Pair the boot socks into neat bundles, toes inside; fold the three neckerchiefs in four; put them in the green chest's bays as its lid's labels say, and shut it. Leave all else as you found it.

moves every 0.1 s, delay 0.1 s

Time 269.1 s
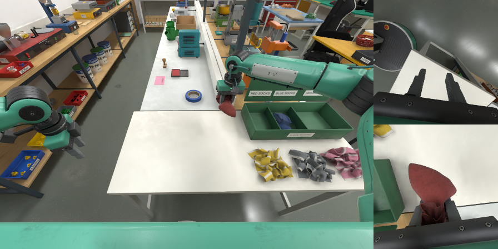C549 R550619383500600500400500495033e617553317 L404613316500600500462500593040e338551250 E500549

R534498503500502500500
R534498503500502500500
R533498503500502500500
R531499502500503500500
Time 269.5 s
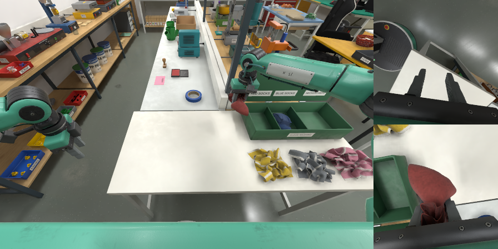C549 R563619385499600500400499498033e622553313 L404613316500600500462500593040e338551250 E500549

R529499502500503500500e510498491
R527499501500502499500
R526498501500502499500
R525499501
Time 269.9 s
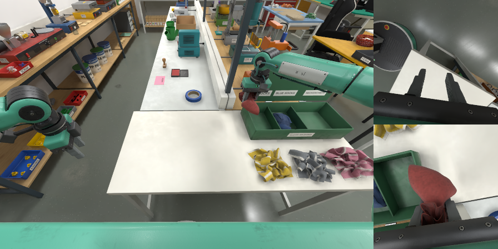C549 R577618386500600500400500502033e628552308 L404613316500600500462500593040e337551250 E500549

R525501501500501500500
R526504500500501500500
R525505500
R524506500501501500500
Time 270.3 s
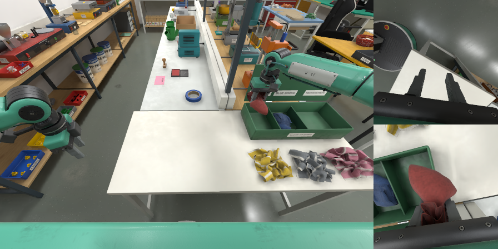C549 R586619387500600500400500503033e631553305 L404613316500600500462500593040e337551251 E500549

R524507500
R522509500500501500500
R521510500
R517510500500501500500
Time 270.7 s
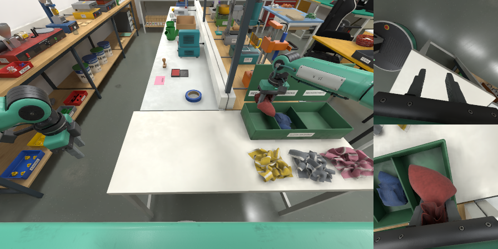C549 R597623387500600500400500505033e635556302 L404613316500600500462500593040e337551251 E500549

R514510500
R510511499
R507511499500501500500
R504512499
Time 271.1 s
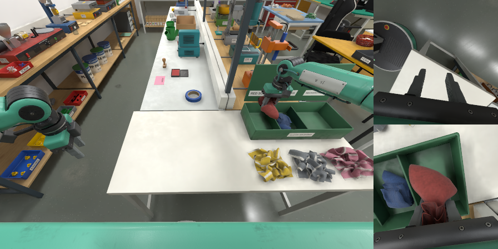C549 R603628387500600500400500505033e635558301 L404613316500600500462500593040e337551251 E500549

R502513499
R500515499e496503505
R500515499 Le501496503
R500515499
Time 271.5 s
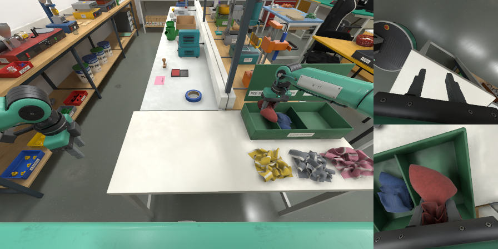C549 R604635387500600500400500506033e635559302 L404613316500600500462500593040e337551251 E500549

R500516499
R500516499
R500514499
R501512499
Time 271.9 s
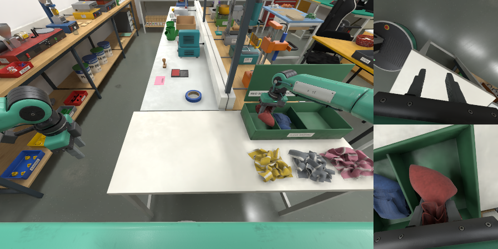C549 R604642387500600500400500506033e634563302 L404614316500600500462500593040e337551251 E500549

R500511499
R500511499
R500510499
R501510499
